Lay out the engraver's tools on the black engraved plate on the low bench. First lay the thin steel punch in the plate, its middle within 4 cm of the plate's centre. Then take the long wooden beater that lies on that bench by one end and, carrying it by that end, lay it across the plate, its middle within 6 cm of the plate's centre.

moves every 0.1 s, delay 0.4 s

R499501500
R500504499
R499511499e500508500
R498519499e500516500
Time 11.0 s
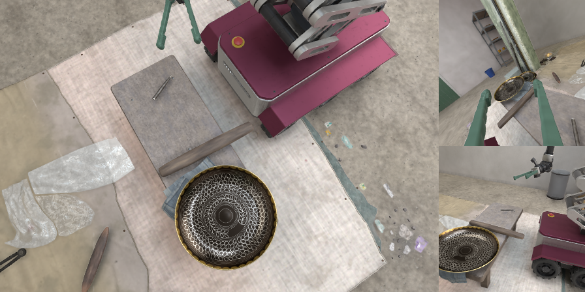C576 R470686373501518402405530504096e480590447

R499522499e500519501
R499519499e500517502
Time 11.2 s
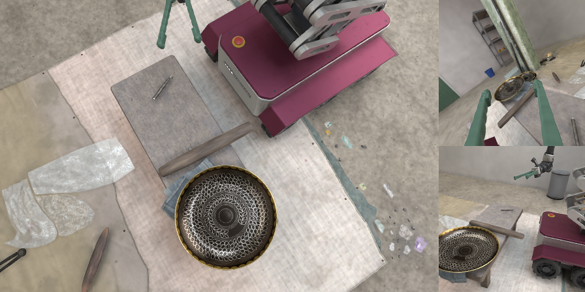C576 R471686373502518402405530504096e480590447

R499514500e499511502
R499507501
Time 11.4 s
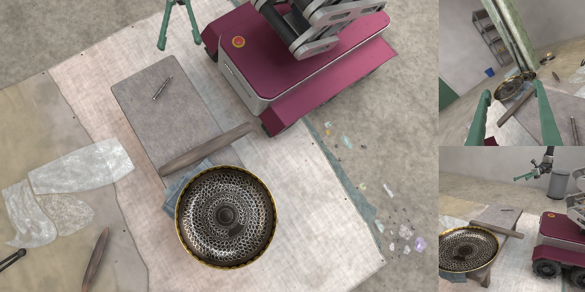C576 R471689373502518402405530504096e480592446

hold
R499500501
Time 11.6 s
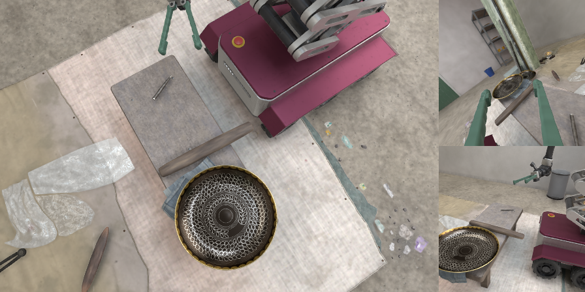C576 R470694372502518402405530504096e480597446

hold
hold
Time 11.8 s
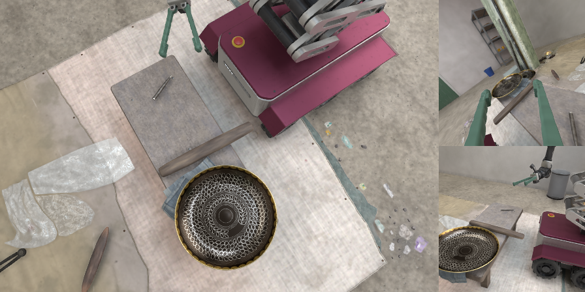C576 R470696372502518402405530504096e480601446

R497505501503501500500
R495511501506502500500
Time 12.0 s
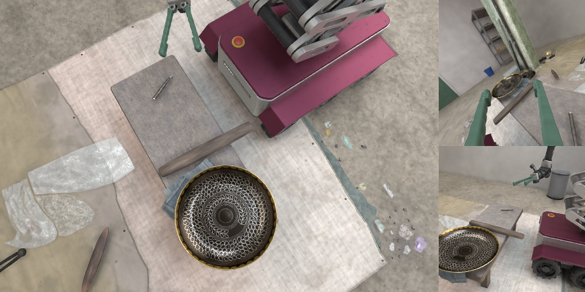C576 R470696372502518402405530504096e480600446

R492517501509504500500
R489522501513506499500
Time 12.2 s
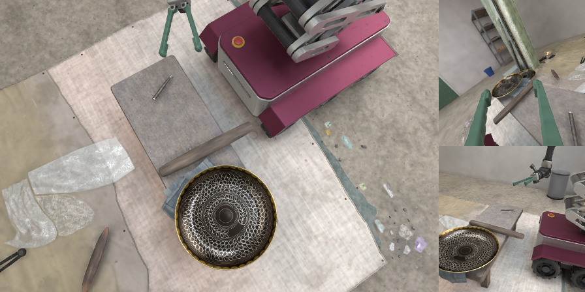C576 R470696372502518402405530504096e480601446

R487524502515507499500
R486525502516507500500
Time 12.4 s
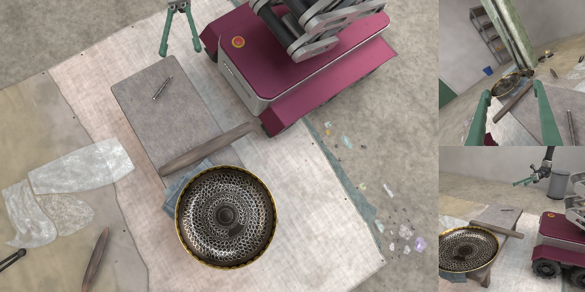C576 R470697373501521402405530506096e480600446

R487526502517507500500
R487526503517507500500
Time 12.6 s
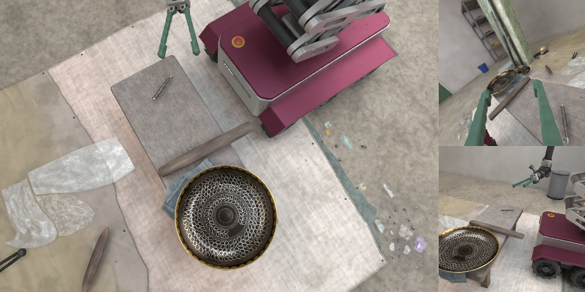C576 R467703373496531405405529514096e479598445

R487526504517507500500
R487526503517507500500
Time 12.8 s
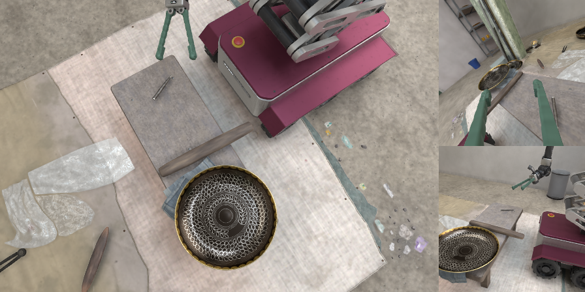C576 R464708373491542410406527522096e478596443

R487526503517507500500
R486526503516507500500
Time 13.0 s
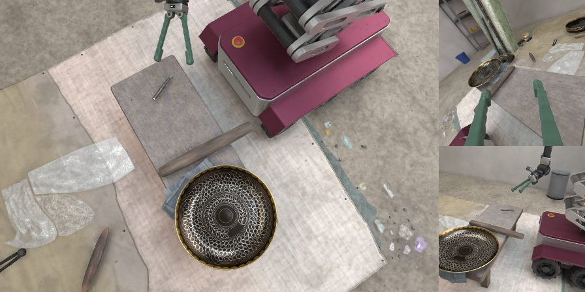C576 R462712373488551415407525528096e478595441

R486525503516507500500e498497468
R487525503517507499500
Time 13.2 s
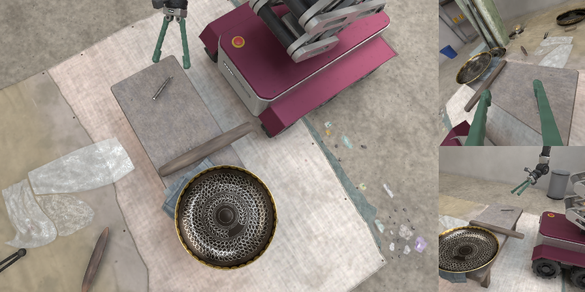C576 R459719374482563425410520538096e477593436

R488524504517507499500
R487521504515506500500
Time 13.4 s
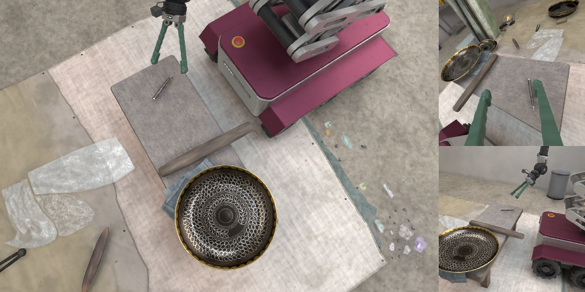C576 R456725375479572434412515544096e477593431

R491517502511504500500
R494511501507503501500
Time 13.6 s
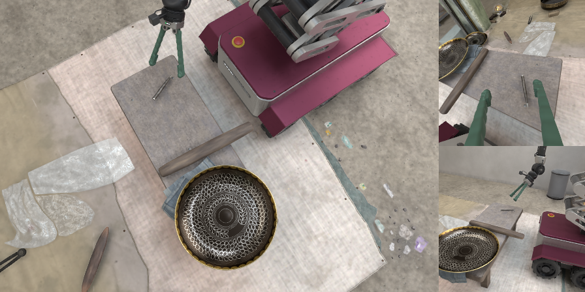C576 R454729375477578441414511549096e476593428

R496505501504502501500
R498503501502501500500
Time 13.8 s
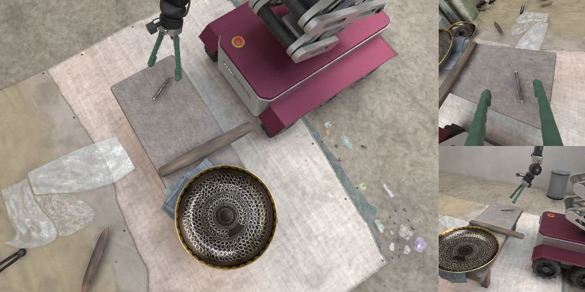C576 R451734376475585454417505555096e477593415

R498502500
hold
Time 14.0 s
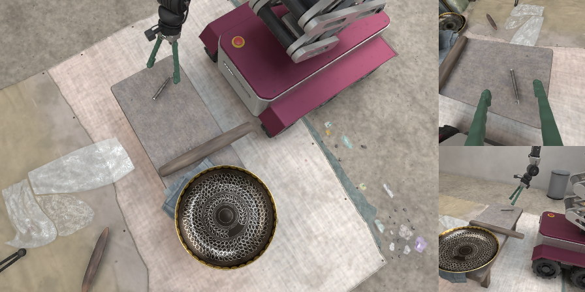C576 R450736377474587459418502557096e477594413

hold
hold
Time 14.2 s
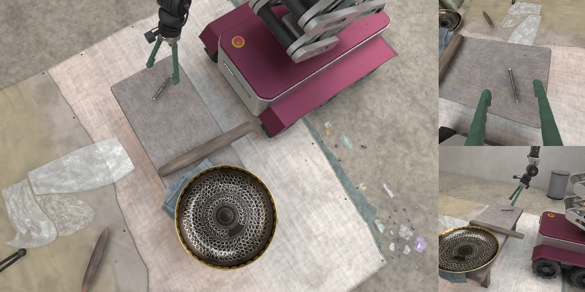C576 R450737377473588461418500558096e478594409

hold
hold
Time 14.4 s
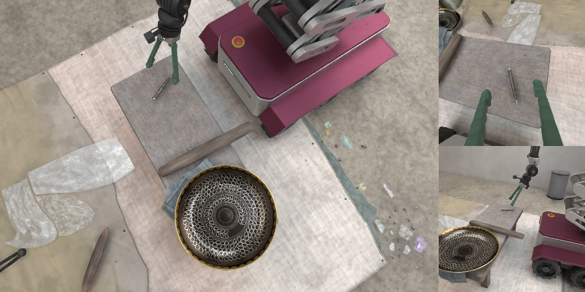C576 R449737377473588461418500558096e478594409

R499502500
R499503500
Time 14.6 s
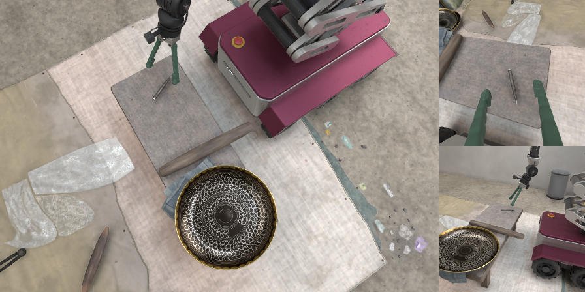C576 R449737377473588461418500558096e478594409

hold
hold
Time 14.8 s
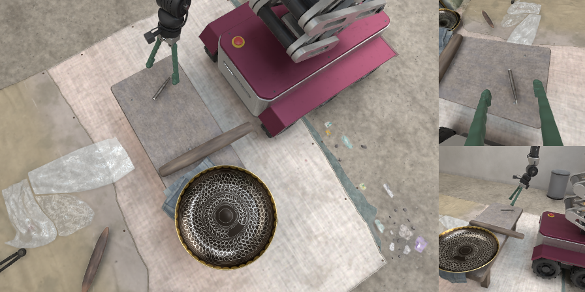C576 R449737377473588461418500558096e478594408

hold
R498511499500500500480
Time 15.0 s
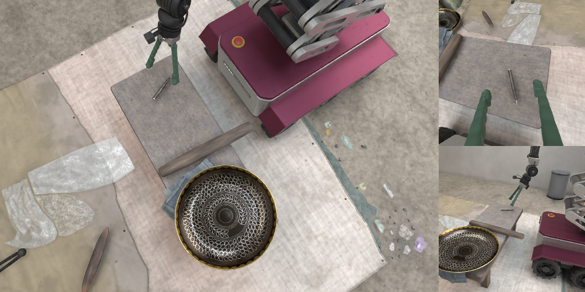C576 R449738377473588461418500558096e478594408

R496521498501500500460
R496530496501501500460
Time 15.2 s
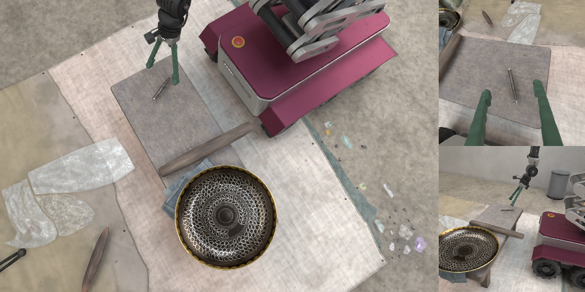C576 R449738377473588461418500558096e478595409

R496533496500501500469
R497528497
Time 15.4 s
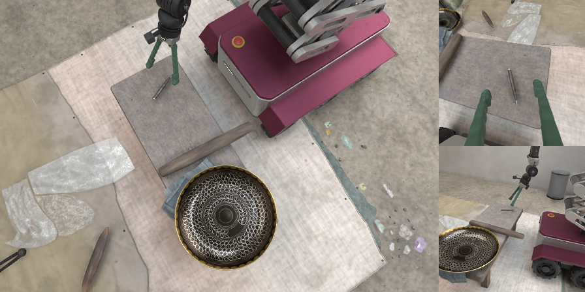C576 R449738377473588461418500558096e478595409

R497519499e505517505
R498509499
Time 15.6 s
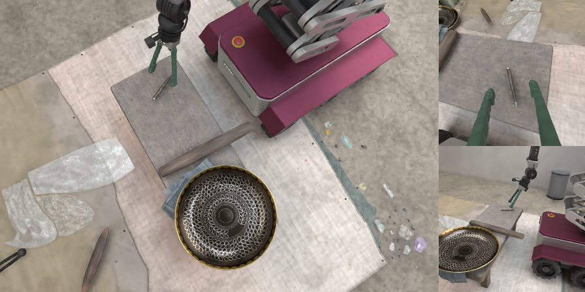C576 R448744376473588462418500558067e479599408

hold
hold
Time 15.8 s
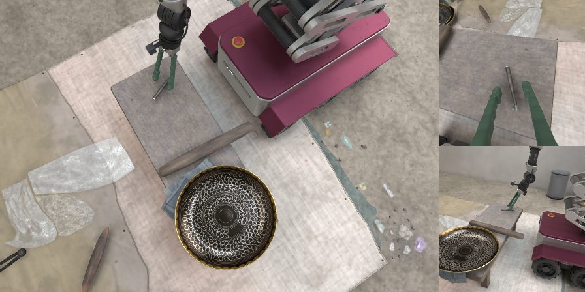C576 R448752375473588462419500559049e481610409

R499504500500500500490
R499504500500500500490
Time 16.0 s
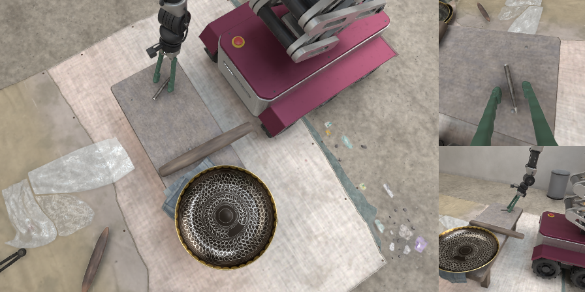C576 R448753375473588462419500558049e482611410

R499504500500500500490
R499504501500500500490
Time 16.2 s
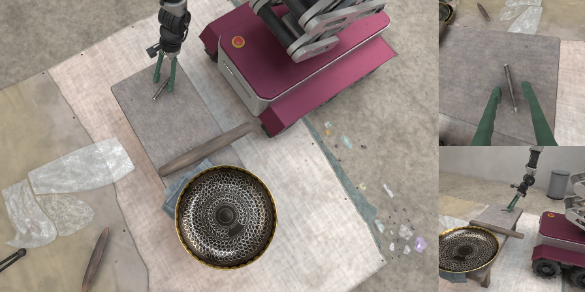C576 R447753375472588462419500558048e482611411

R499504501500500500490
R499505500500500499490
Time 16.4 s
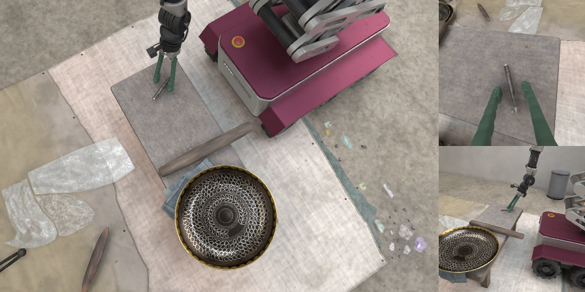C576 R448753375472588462419500558040e482611411

R499505500500500499490
R500505499500500500477
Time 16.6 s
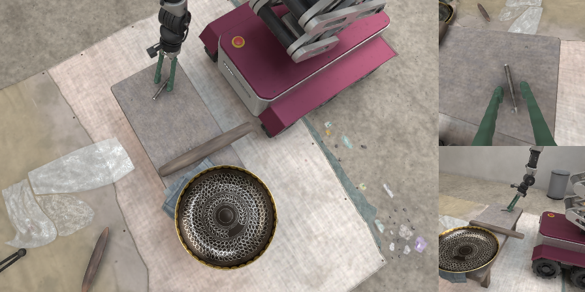C576 R448753375472588462419500558032e482611411

hold
hold
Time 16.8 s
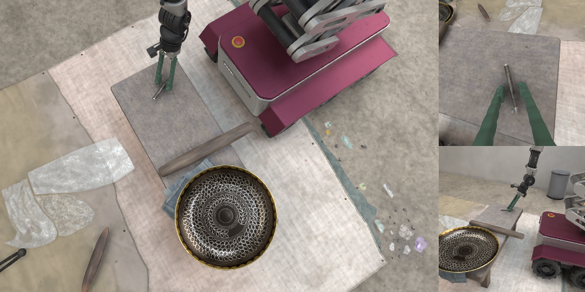C576 R447753375473588462419500558023e482611411

hold
R499502500500500500500
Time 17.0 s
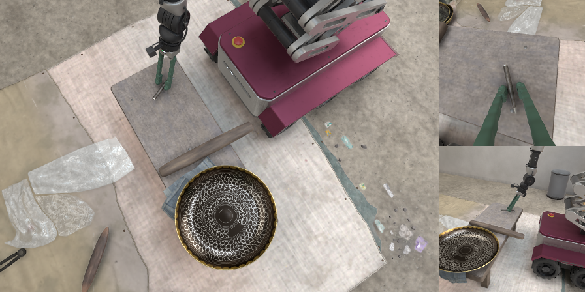C576 R447753375472588462419500558011e482611411

hold
hold
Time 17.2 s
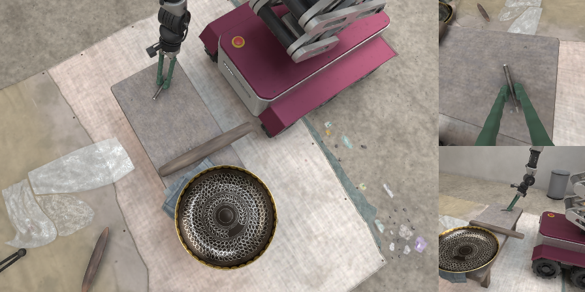C576 R447753375472588462419499558011e482611411

hold
hold
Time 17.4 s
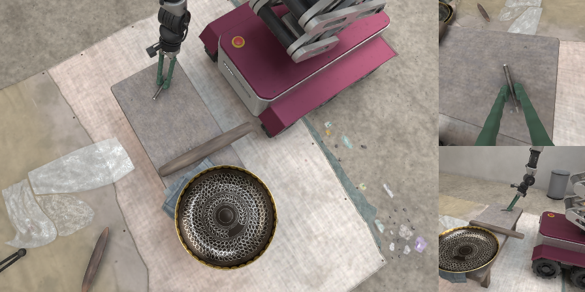C576 R447753375472588462419499558011e482611411

R499492499
R500481498
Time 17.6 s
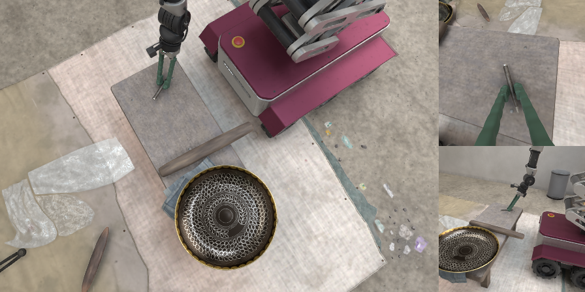C576 R447753375472588462419499558011e482611410

R502468492
R507461485
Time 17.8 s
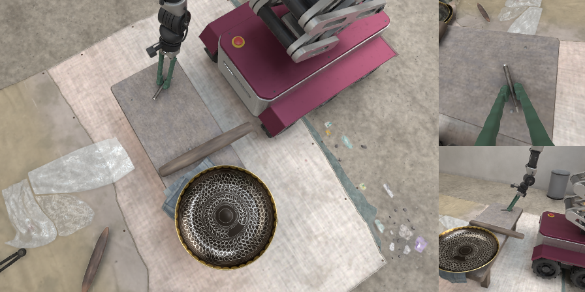C576 R447753375472588462419499558011e482611411

R513465473
R518475462
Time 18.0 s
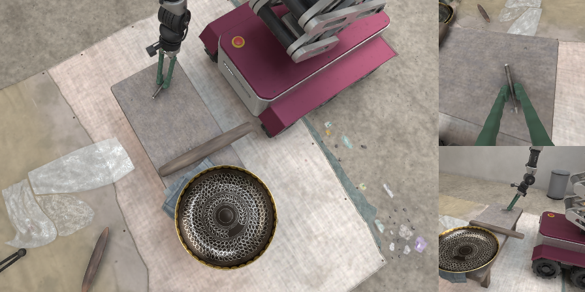C576 R447751375472588462419499558010e481610410

R521488455
R523497453
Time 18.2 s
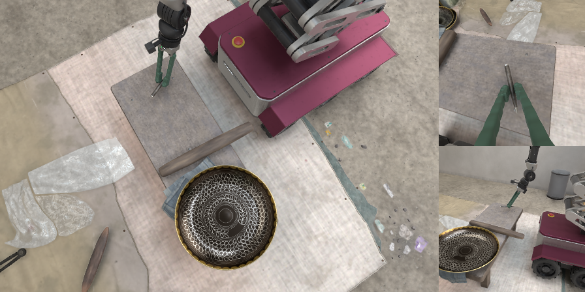C576 R448743373472588462419499558010e480603407

R523500452500499500500
R523500451e530498446
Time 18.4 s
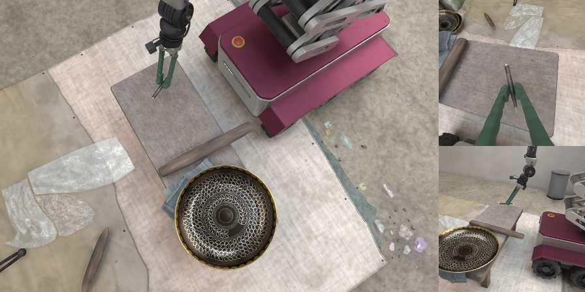C576 R452735366472588462419499558010e480594400

R524501451e540498439
R524501451e546499440
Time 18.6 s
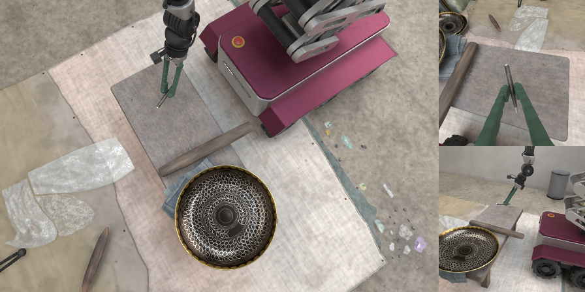C576 R458733353472588462419499558010e485590384

R523500452e549502445
R523500452500499500500e552503450
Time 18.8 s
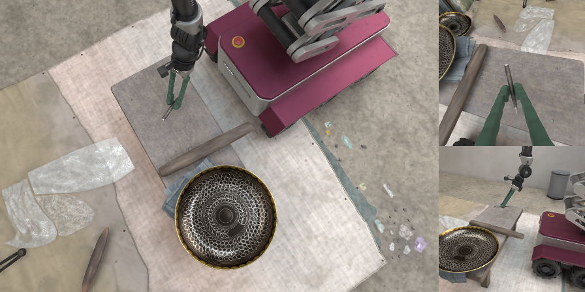C576 R462733345472588462418499558010e487590379

R524501451e553505456
R523500451e553506462
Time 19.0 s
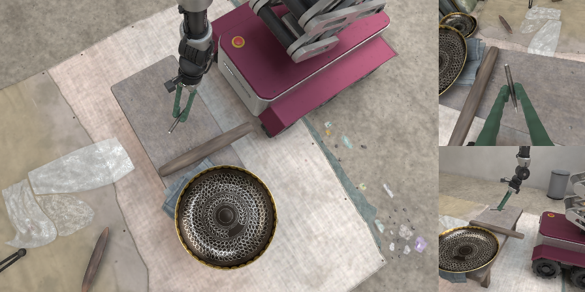C576 R467733334473588462418500557010e495590367

R524501452e552507468
R524500451e548508474
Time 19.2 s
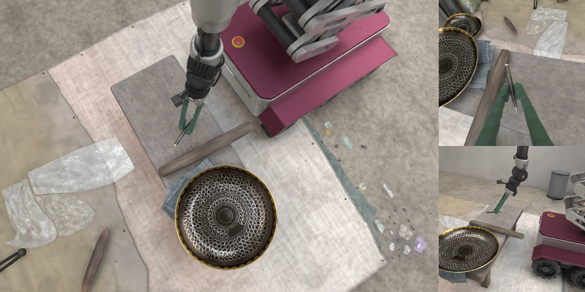C576 R473733323473588462418500557010e505591355

R524500451e544510479
R523501451e538509485
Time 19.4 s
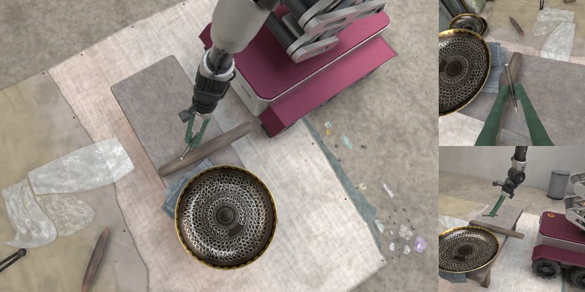C576 R479733310474588461417500556010e521593343

R524501450500499500500e529510490
R524504453
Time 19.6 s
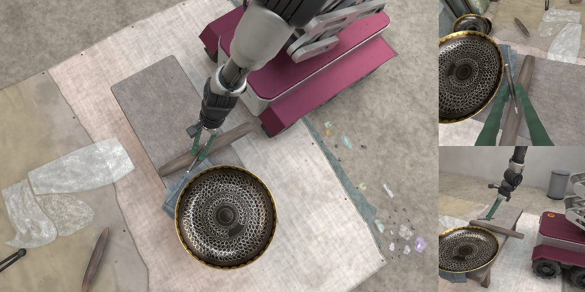C576 R485733299474588461417500556010e530595337

R522512456
R519522462
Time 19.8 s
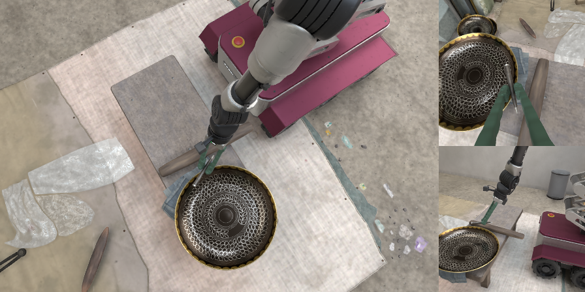C576 R489733291474588462417500556010e534596335

R513531473
R508535483498499499500
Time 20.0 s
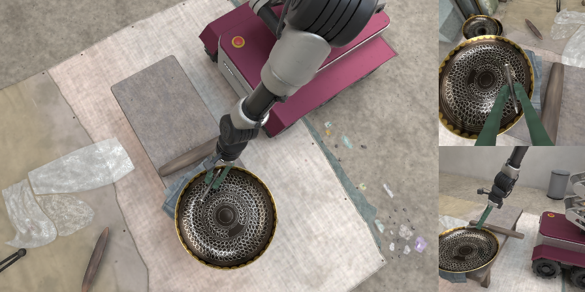C576 R495734277474589462417499556010e541600333

R503530492
R500520497499499500522
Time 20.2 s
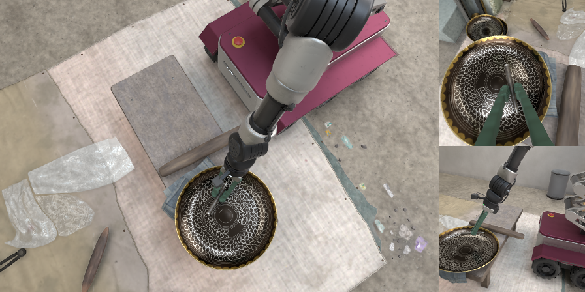C576 R500738269473589463417499556010e540608336

R499510499
hold
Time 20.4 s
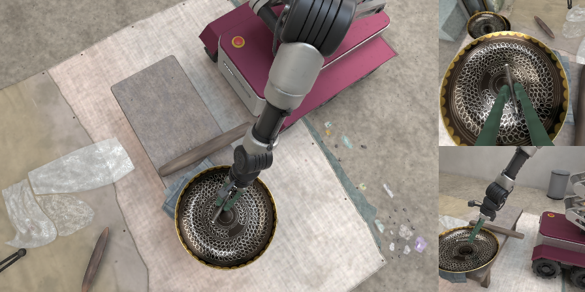C576 R502745265474589462417500556010e539620341

R498502498
hold
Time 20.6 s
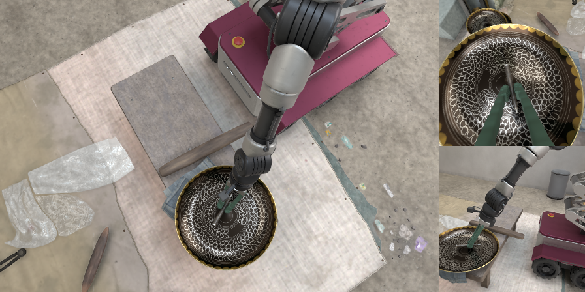C576 R502749264474589462417500556012e540628345

hold
hold
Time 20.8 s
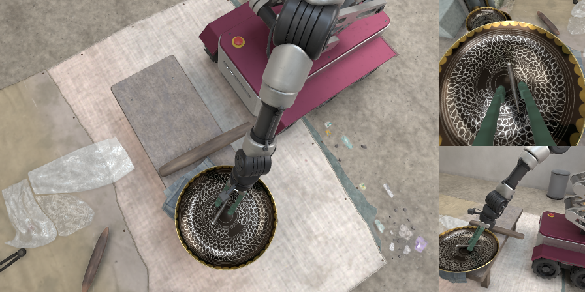C576 R502750265474589462417500556033e540629345

hold
hold
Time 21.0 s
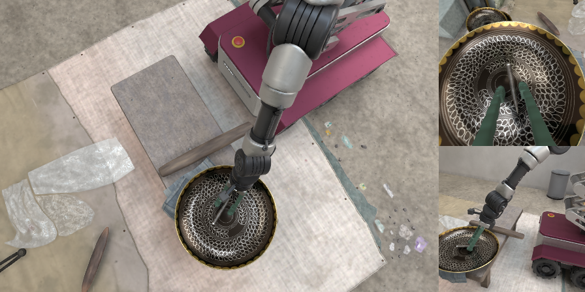C576 R502750264474589461417500555033e540629346

hold
hold
